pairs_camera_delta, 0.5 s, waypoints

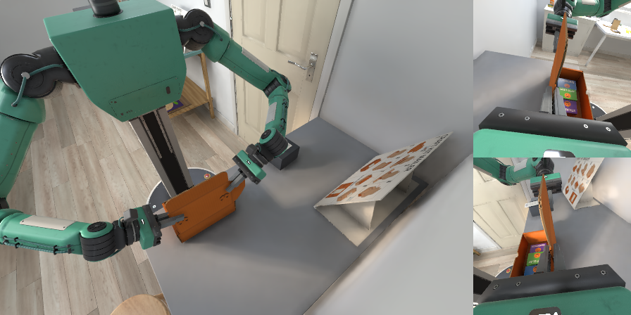R -177 178 654, 78 -13 62, 56 60 -57, 7. L -26 99 707, -70 71 8, -55 -62 56, 3. Base. Camera 1557, -5 -66 -75

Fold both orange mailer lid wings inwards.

R: position x=+1 y=-1 z=+0 rotation rx=+0.0 ry=+0.3 rz=+0.7 grip=-3 | L: position x=-1 y=+1 z=+0 rotation rx=+0.3 ry=-0.2 rz=-0.1 grip=+57 | base forward=+1 left=-1 turn_left=+0.0
